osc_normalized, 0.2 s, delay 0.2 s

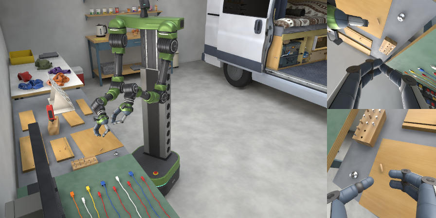R 614 -25 91, 50 16 -85, -6 -97 -22, 29, tips 0 -24 129, 12 22 131, -12 23 131. L 639 130 256, 54 -46 -70, 30 89 -36, 0, tips 0 4 144, 12 -6 146, -12 -6 146. Base. Camera 1778 1104 1045, -79 -43 -43, -47 88 -1

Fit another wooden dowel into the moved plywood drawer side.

[0.041, 0.036, -0.093, -0.019, 0.259, -0.175, 0.88, 0.000, 0.019, 0.000, 0.000, -0.012, -0.002, 0.000, -0.012, -0.001, 0.000, 0.000, 0.000, 0.000, 0.000, 0.000, 1.00, 0.000, 0.000, 0.000, 0.000, 0.000, 0.000, 0.000, 0.000, 0.000, 0.000, 0.000, 0.000]
